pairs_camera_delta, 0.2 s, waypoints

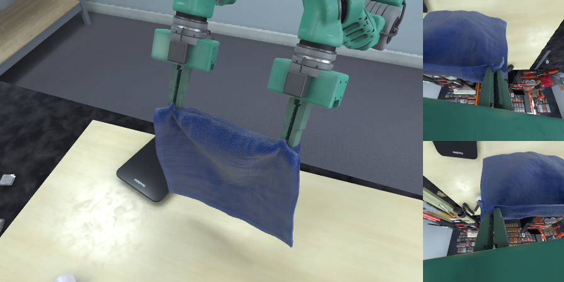R -71 -63 698, -20 92 33, 95 27 -18, 5. L 129 11 614, -20 92 32, 76 36 -54, 4. Base. Camera 993, -7 -66 -74

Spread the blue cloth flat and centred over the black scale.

R: position x=-58 y=-6 z=+5 rotation rx=-1.6 ry=+0.3 rz=+2.1 grip=+2 | L: position x=-63 y=-1 z=+0 rotation rx=-1.6 ry=+0.4 rz=+2.3 grip=-4 | base forward=+0 left=+0 turn_left=+0.0
